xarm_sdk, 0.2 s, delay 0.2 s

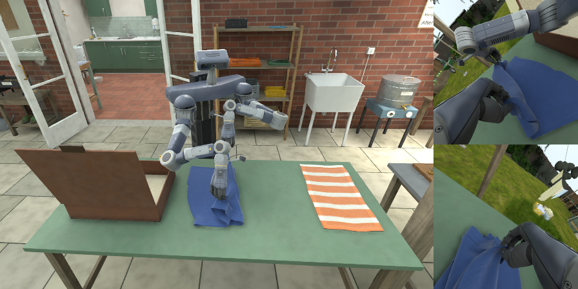R 556 -251 929, -1 0 -100, 78 -63 0, 0, tips 18 45 121, 22 60 126, 4 57 125, -13 53 122, -28 55 109. L 294 -70 1013, 0 0 -100, -79 61 0, 0, tips 18 -45 122, 23 -61 126, 3 -58 125, -13 -53 121, -28 -54 109. Base. Camera 1283 -702 1744, -74 43 -52, 51 86 -2
right.set_servo_cartesian([555.7, -250.8, 928.8, -179.7, 0.4, 51.3])
right.set_gripper_position(0)
right.move_thumb(17.6, 45.4, 121.5)
right.move_index(22.4, 59.5, 125.7)
right.move_middle(4.0, 57.3, 125.2)
right.move_ring(-12.8, 52.6, 121.9)
right.move_little(-27.6, 54.5, 109.3)
left.set_servo_cartesian([294.4, -70.2, 1013.2, 179.9, -0.1, -127.5])
left.set_gripper_position(0)
left.move_thumb(17.6, -45.3, 121.9)
left.move_index(23.1, -61.3, 126.3)
left.move_middle(3.4, -58.2, 125.1)
left.move_ring(-12.5, -52.6, 121.5)
left.move_little(-27.9, -54.4, 109.3)
base.move(0.0, 0.0, 0.0)

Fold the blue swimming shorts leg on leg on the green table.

right.set_servo_cartesian([547.1, -261.2, 924.2, -179.7, 0.4, 50.9])
right.move_thumb(19.0, 66.5, 110.4)
right.move_index(20.3, 41.6, 118.5)
right.move_middle(4.1, 49.6, 121.7)
right.move_ring(-12.7, 53.4, 121.8)
left.set_servo_cartesian([281.4, -86.8, 1002.6, 179.8, -0.1, -127.0])
left.move_thumb(18.5, -67.5, 110.6)
left.move_index(20.4, -41.5, 118.3)
left.move_middle(4.4, -50.7, 122.0)
left.move_ring(-12.5, -52.5, 121.5)
left.move_little(-27.8, -54.4, 109.3)
base.move(-0.1, 0.2, 0.0)
